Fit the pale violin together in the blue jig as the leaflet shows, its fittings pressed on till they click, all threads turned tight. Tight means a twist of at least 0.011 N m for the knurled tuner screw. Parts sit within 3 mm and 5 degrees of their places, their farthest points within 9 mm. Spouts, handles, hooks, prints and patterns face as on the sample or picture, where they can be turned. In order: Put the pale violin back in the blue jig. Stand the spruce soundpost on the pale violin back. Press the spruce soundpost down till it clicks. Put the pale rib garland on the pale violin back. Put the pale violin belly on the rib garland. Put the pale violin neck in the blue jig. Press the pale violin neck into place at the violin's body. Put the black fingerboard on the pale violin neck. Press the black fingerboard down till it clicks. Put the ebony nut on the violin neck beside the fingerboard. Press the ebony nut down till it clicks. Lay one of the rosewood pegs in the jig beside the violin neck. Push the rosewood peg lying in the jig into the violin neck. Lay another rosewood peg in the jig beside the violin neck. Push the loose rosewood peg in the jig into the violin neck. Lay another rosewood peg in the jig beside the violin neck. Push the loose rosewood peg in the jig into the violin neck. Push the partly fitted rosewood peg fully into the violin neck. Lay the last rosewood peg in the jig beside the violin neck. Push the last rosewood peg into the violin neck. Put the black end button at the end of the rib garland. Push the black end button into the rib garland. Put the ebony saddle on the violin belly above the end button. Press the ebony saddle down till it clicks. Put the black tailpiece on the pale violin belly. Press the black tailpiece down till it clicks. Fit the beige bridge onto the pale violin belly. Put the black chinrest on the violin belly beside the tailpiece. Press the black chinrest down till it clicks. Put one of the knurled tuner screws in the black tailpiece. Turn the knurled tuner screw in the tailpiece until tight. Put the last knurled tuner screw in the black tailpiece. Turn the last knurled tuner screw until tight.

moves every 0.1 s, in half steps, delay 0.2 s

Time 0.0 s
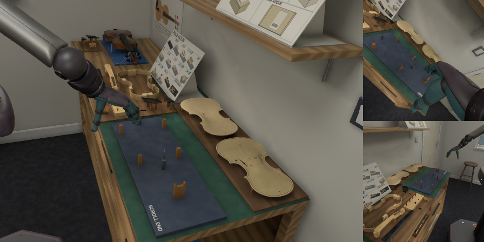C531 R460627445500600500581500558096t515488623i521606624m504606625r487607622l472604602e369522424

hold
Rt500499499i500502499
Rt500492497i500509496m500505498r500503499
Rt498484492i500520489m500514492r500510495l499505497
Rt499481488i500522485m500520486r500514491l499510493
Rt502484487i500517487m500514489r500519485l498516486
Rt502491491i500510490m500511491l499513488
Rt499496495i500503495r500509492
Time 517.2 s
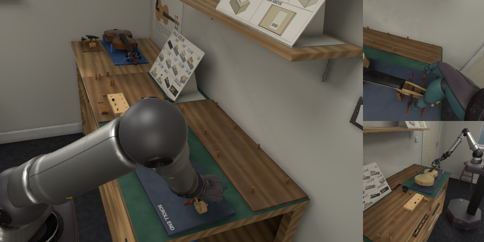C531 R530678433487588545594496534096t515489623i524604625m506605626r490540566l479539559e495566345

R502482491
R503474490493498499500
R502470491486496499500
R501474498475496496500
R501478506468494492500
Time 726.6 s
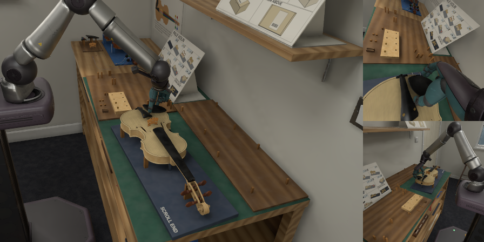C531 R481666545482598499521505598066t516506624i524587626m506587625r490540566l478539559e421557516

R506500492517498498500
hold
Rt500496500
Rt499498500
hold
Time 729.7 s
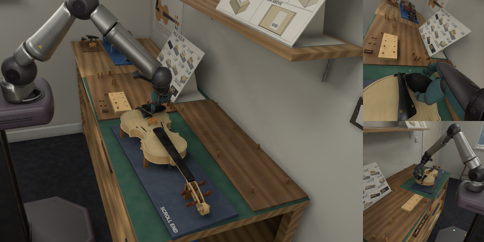C531 R483666544483598507519496598043t516518624i523577625m506576625r490542559l478541554e424559513

R499502502496498502500m500499500
R499502502493498502500t499501500
R497502503490498502500m500499500r500500501l500499501
R497502503489498501500r500499502l501499502
R499500502489498501500t500500501r500499502
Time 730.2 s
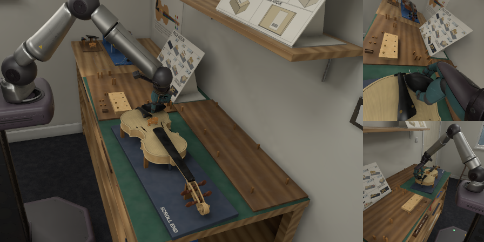C531 R483667544482598505518499598038t516521624i523574625m506573624r490542559l478541554e424560515

R499500502489498501500i501500500r500500502l500500502
R497500500489498501500t500498500i500502500m500502500r500500502l500500502
R497502500489498501500t500496500i500503500m500504501r500499503
Rt500495500i500503500m500505501r500499503l500500502
Rt500490500i500508500m500509500
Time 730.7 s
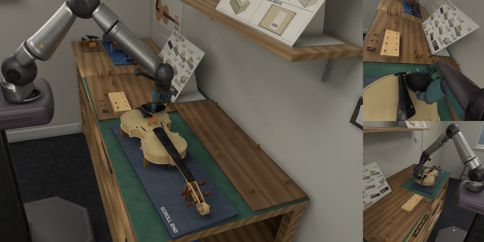C531 R483667545481598497517507598039t515520624i524575625m506573625r490541563l479540557e423559518

Rt500489500i500510500m500514500r500500502
Rt500492500m500515500l500500501
Rm500512500
Rm500506500
Rm500498500l501499501
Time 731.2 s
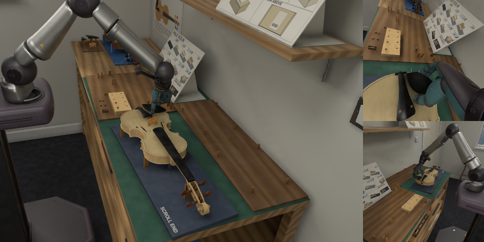C531 R483667544481598494517509598064t515508624i524586625m506588625r490540566l478540559e423559519

Rm500495501
hold
hold
R501494498501500496500
R504490498503500490500
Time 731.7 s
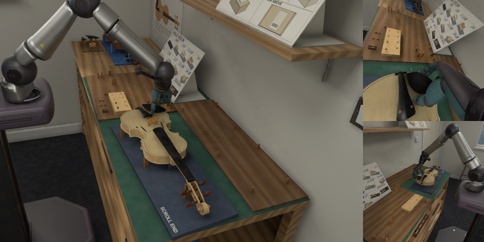C531 R483667545481598494516509598064t515507624i524586625m506587626r490540566l479539560e423559519

R508488496504500485500
R509488495505500484500
R508490493504500485500
R505494494503500490500
R501496493
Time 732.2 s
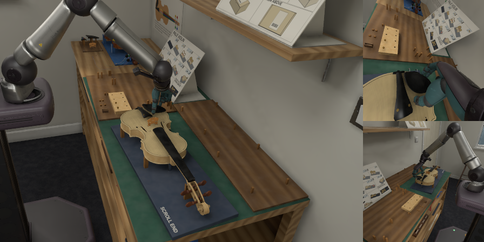C531 R485666544489599496517505598064t515507624i524586625m506586626r490540566l479539560e421557517

R498498493
R498498493
R496498492
hold
R496498492
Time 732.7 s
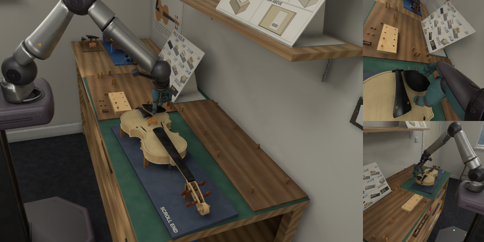C531 R485665543491600497517504598065t515507624i524587625m506586626r490540566l479539560e421557516

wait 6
R499500502
hold
hold
R493498502
R488498506
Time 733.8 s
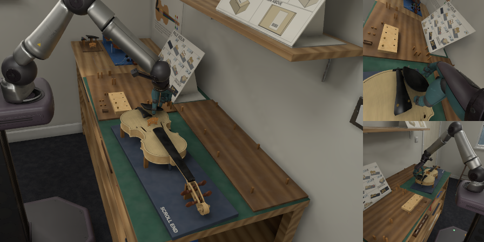C531 R485665542491600497517504598065t515507624i524587625m506586626r490540566l479539560e421556516

R484496507
R482496509
R485496509
R490496510
hold
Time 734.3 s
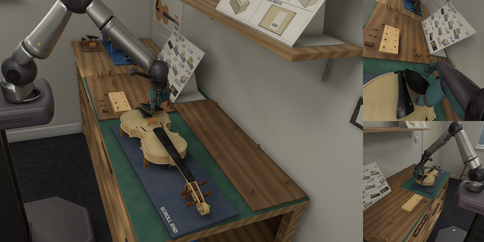C531 R482665544491600497517504598065t515507624i524587625m506586626r490540566l479539560e419555516

R496498505
R499500504
R500500503
R503500503
hold
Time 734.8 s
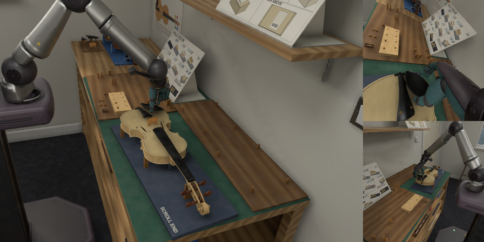C531 R482665545491600497517504598065t515507624i524587625m506586626r490540566l479539560e419555517

R502498501t500501500
R502498501
R503498503
hold
R503498503
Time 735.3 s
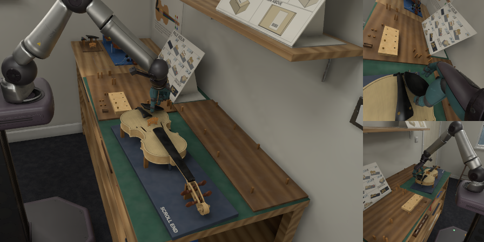C531 R483665545491600497517504598065t515507624i524587625m506586626r490540566l479539560e419555517

hold
R502498501
R502498501
R502498501
R502500501t501502500
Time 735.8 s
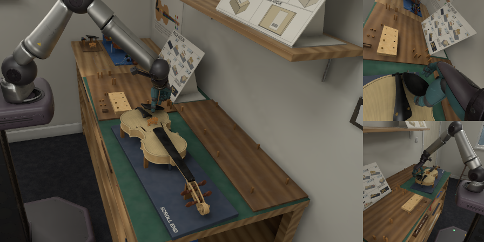C531 R484665546491600497517504598065t515507624i524587625m506586626r490540566l479539560e420556517

hold
hold
hold
R498498496
R499496494
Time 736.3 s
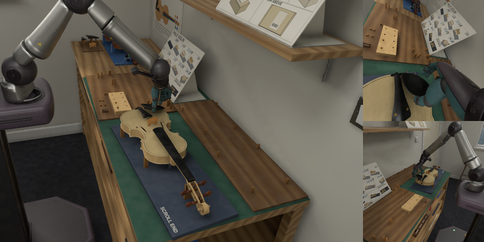C531 R484665546491600497517504598064t515507624i524587625m506586626r490540566l479539560e420556517

R498488493
R498476493
R498464496t500499500
R498456496
R498458499
R498464499
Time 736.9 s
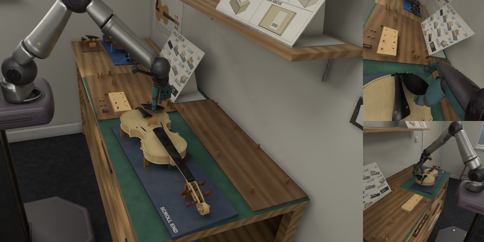C531 R484661545491600497517504598064t515508624i524587625m506586626r490540566l479539560e418554517

hold
hold
R498494499
hold
hold
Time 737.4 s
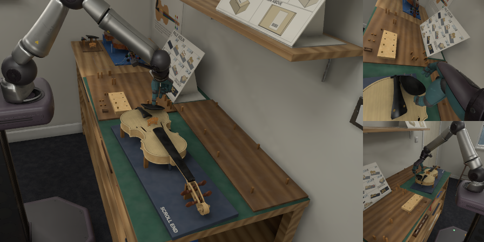C531 R484656545491600497517504598064t515507624i524587625m506586626r490540566l479539560e416552517

hold
hold
Rt516509501i501509499m500504500r500500501
Rt542530495i502526494m500517500r500498514l500500504
Rt553553479i503546481m499539495r496524546l496508529
Rt536569461i502543476m498555482r492575547l486541544
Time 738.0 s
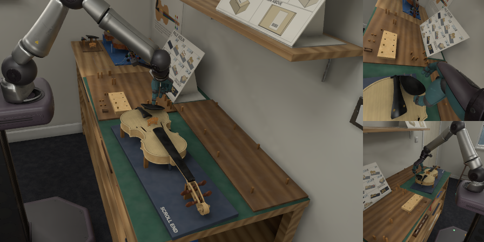C531 R484656545491600497517504598064t526512625i524593625m506589626r491540567l479539560e416552517

Rt496569455i501524483m498545477r492603511l479576522
Rt483545469i500508492r496577483l483569497
Rt488518487i500504495m500504496r501524487l495536487
Rt496502499i496493507m500491508r501502499l501512491
Rt498486509i491463524m499452522r501480513l502497502
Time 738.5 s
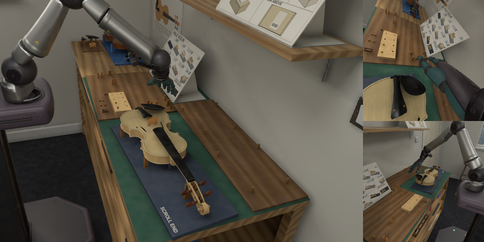C531 R484656545491600497517504598029t560601576i527640601m504651604r482640603l459613594e416552517

Rt489472513i491430528m500410502r504430510l507461513
Rt478460508i496421513m502413467r506407475l515428495
Rt469458496i499448501m502448453r506432450l515433466
Rt477472493i500478497m502484469r502475455l504464461
Rt488484496i500494498r501497481
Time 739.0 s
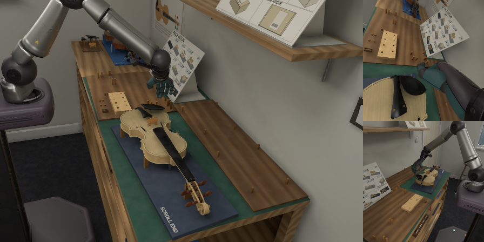C531 R484656545491600497517504598000t546575588i517574629m504559609r487565612l473574602e416552517

Rt495495498i500498499m500499494r500500494l503500491
R497500500501502498500t497497498i500498500m500500496
R494500501503510497500i501496499
R492500501507518495500
R487502503511528493500i500497499
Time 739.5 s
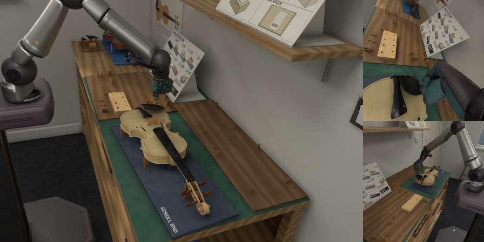C531 R484656545491600497517504598000t523546581i517551625m506544575r490540566l477538561e416552517

R485502503513536490500
R482504503516540490500
R482504503516542490500e466476488
R482504501516544490500
R482504503514544488500
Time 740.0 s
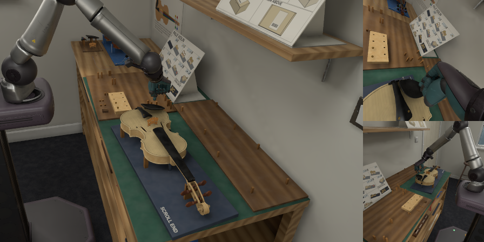C531 R482657546497600507538495592000t521545580i517547624m506544574r490540566l477538560e410548514

R480504502514544488500
R480506502514544488500
R480506502516542490500
R480506502515542491500
R479504504515544491500
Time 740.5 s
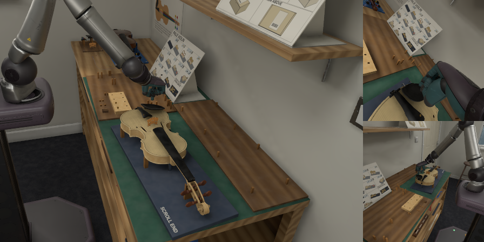C531 R479657548509598516563482576000t521545580i517547624m506544574r490540566l477538560e404544510

R479506504515544491500
R481510505515542491500
R483514502513538490500
R488518498508528493500
R494520498
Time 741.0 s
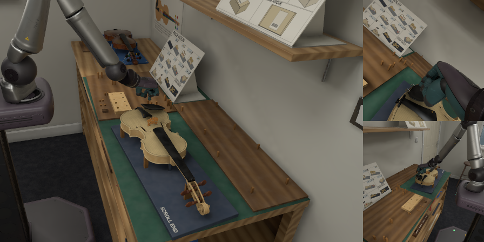C531 R476659549520595523580471553000t521545580i517547624m506544574r490540566l477538560e401543512

R498516496
hold
hold
hold
hold
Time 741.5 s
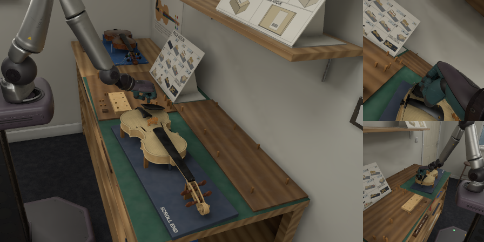C531 R475662549524594523584468544000t521545580i517547624m506544574r490540566l477538560e403544515

R497504500e505502517
R497508503e508504522
R497512503e511506524
R497512500e509508520
R498510499
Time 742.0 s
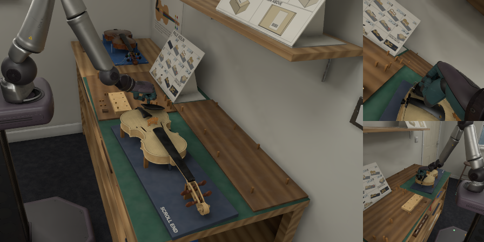C531 R475663550524594523584468544000t521545580i517547624m506544574r490540566l477538560e404544517

R497512497i500501501
R498516499
R498518499500500500500
hold
hold
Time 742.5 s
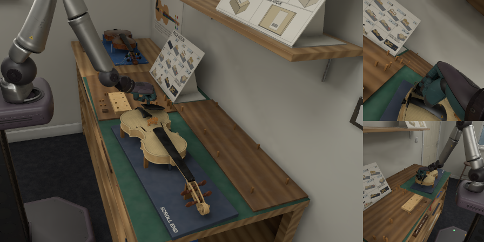C531 R475664549525594523583467544000t521544580i518546624m506544574r490540566l477538560e405545519

hold
Ri499503501
hold
hold
R498518499i499503501
R498520499i499504501e514510514
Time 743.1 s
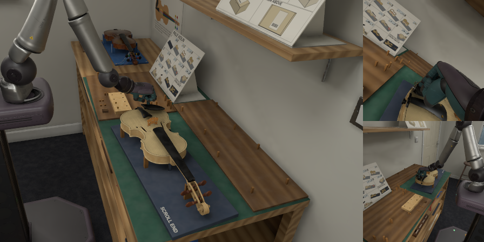C531 R475664549526594523583466544000t521544580i517547624m506544574r490540566l477538560e405545519

R498522499e516510521
R498524499e518512522
Ri499505502
Ri499504501
Ri499505502
Ri499503501
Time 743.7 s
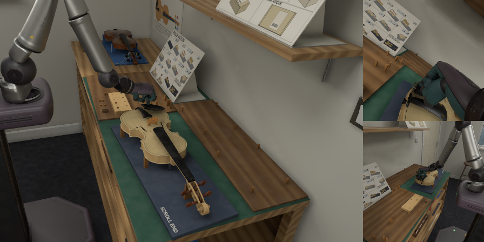C531 R475664549526594524583466544000t521544580i517547624m506544574r490540566l477538560e406546522

Ri499504501
hold
hold
Ri499506502
hold
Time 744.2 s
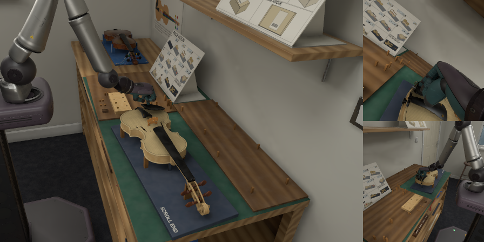C531 R475664549526594524583466544000t521544580i517547624m506544574r490540566l477538560e406546522

R500512500
R500502500i499505501
R501484498
R500466500i499503501
R500454500
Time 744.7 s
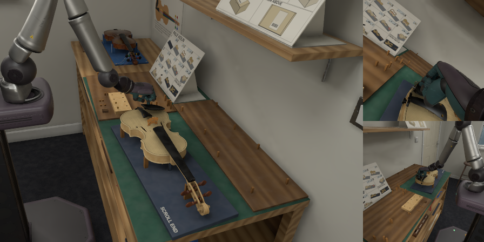C531 R475664549525594523584467544000t521544580i517550625m506544574r490540566l477538560e404545522

R498450499i501496499
R497466497
hold
R498492499
hold
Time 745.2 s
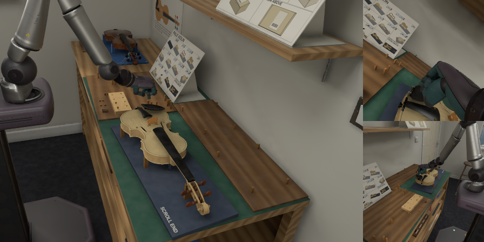C531 R475657550525594523584467544000t521545580i517548625m506544574r490540566l477538560e397541520

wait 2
Rt500500503i499503501m500500501
Rt499498518i499517504m500501511
Rt496481538i501532504m499513534
Rt495458539i503545500m499544546l501501499
Rt495448523i505538497m501557536
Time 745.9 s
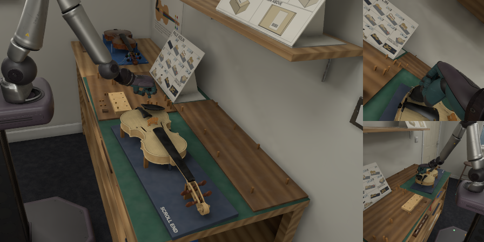C531 R475656550525594523584467544000t521544592i516559628m506543583r490540566l477538560e397541520

Rt498465506i502525496m501545515
Rt499482498i504512497m501524501l501500500
hold
hold
R489496504499502502500t500510501i501489501m500492500
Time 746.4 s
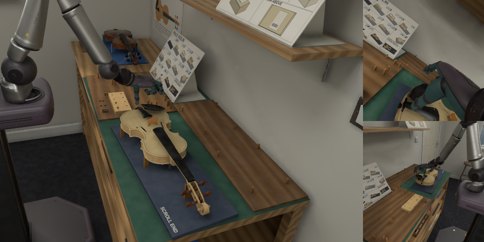C531 R475656550525594523584467544096t515490624i522605625m506605626r490540566l478539560e397541520

R478494511497502503500t500515501i500486501m500488500
R461490523496504505500t500514500i500487500m500488500
R446486536492504507500t500511500i500489500m500488500
R424488549490506510500t500513500i500488500m500488500
R412490558488508511500t500514500i500488500m500488500
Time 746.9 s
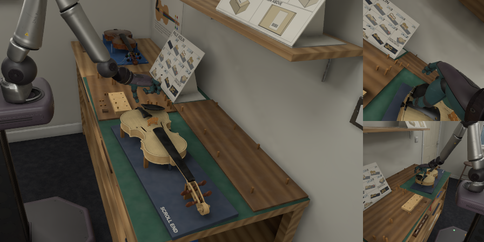C531 R472656552523595521585469543073t515504624i523590625m506593625r490540566l479539560e392539521

R417496552491508511500t500512500i500489500m500488500
R435500540492506509500t500510500i500488500m500488500e446490523
R451502530494504508500t500509500i500488500m500488500e456494526
R459502526495504506500t500509500i500489500m500488500e458498536
R463502524495502506500t500508500i500494500m500495500e455500543
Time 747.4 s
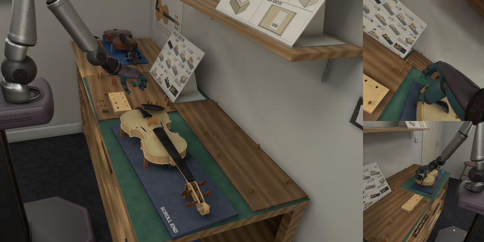C531 R457655561518597514589478541035t515522625i523571626m506573625r490540566l479539560e379536526

R461504523496502505500t500504500i500497500m500495500e451502551
R459512526495504506500t500500499i500498500m500499500e450508565
R453522529493504505500t500504499i500496499m500496499r500500498l500500499e449514580
R450530534493504505500t500502499i500499499m500499499r501500500l501500500e447522588
R447544534493504505500t500505499i500498499m500498499r500500498l500500498e447534604
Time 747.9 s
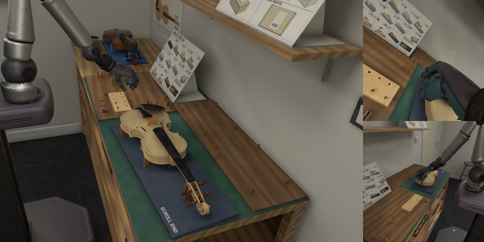C531 R449656566514599510590483539018t515530624i523562626m506564625r490540566l479539560e370537537

R447568534492504507500r500500497l501500497e454554627
R452584531493504505500e462572644
R460590524495504506500r500500497l501500498e468584641
R471580517t500501500m500499500r500501497l500501498e475582621
R478562511497502503500e480570589
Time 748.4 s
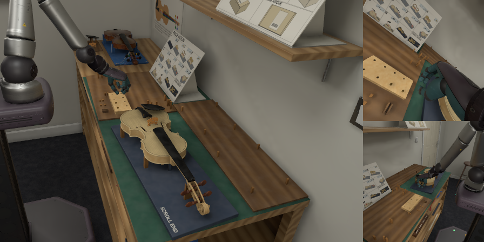C531 R439668573510599505592489537010t515535623i523559624m506562624r490540562l479539556e362548561

R486542504t500496501i500503501m500500501r500500502l500500502e486550558
Rl500500502e491528531
hold
Rr500500502l500500502
Rr500500502
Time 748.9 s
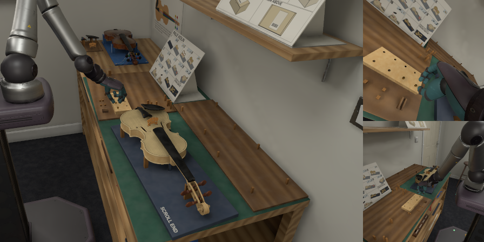C531 R435679575508600503593491536014t515532624i523561625m506562625r490540563l479540557e359557573

Rr500500502l500500502
Rr500500502l500500501
hold
hold
Rl501499501
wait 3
R501508498
R502518501
R503530503e503540538
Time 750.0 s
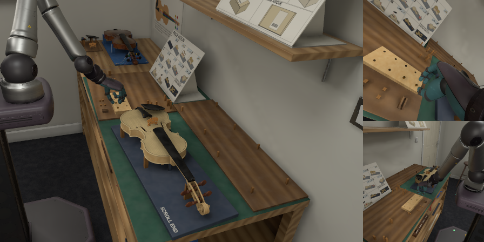C531 R435679575508600503593491536015t515532624i523562625m506562625r490540566l479539560e359557574

R505536504e499550546
R503534503e498550544
R502528501e497542536
Re497528523
R500508497
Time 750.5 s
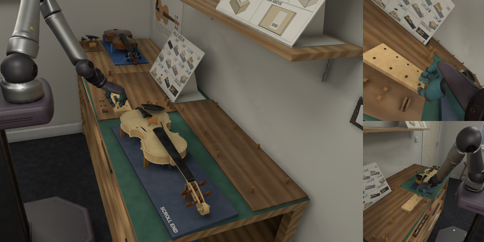C531 R436685576508600503593491536015t515532624i523562625m506562625r490540566l479539560e360566581

hold
hold
hold
Rt500504500i500495500m500495500
hold
Ri500495500m500495500
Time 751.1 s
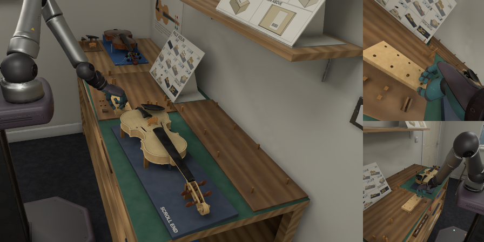C531 R436686576508600503593491536015t515532624i523562625m506561625r490540566l479539560e359568583

Rt500503500i500495500m500495500
Rt500499500i500495500m500495500
Rt499500500i500496500m500497500
Rt500504499i500499499m500499499r500500499l500500499
Rr500500497l500500498
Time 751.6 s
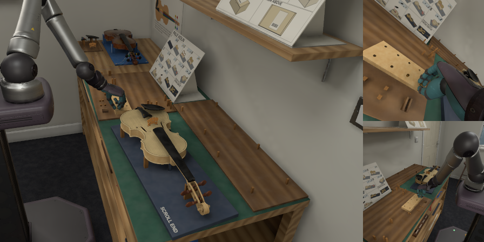C531 R436686576508600503593491536004t515534624i524554626m506553626r490540566l479539560e359567583

Rt500506499i499498499m500499499l500500497
Rr500500497
Rr500500498l500501498
Ri500498499r500501498
Rl500501499
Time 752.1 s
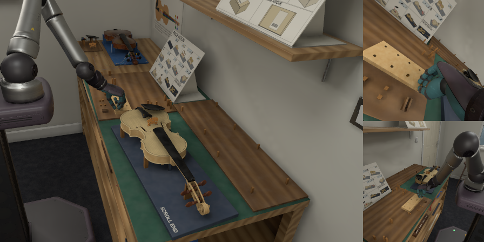C531 R436686576508600503593491536003t515535625i523553625m506553625r490540563l479539557e359567583

hold
Rl500500499
hold
hold
R501498498e492506504
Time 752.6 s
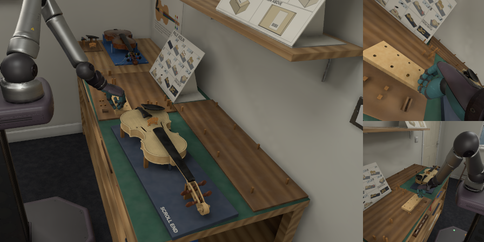C531 R436686576508600503593491536002t515535625i524553625m506553625r490541561l478540555e359567583

R501496498e489506504
Re490506502
Rr499500499
hold
Rm500498500
Ri499498500m500498499
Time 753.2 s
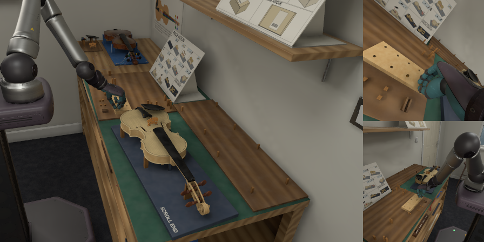C531 R436686576508600503593491536000t515537624i524552625m506553625r490541561l478540555e358568583

hold
hold
R498498499
R498496499e490504502
R498494499e486504504
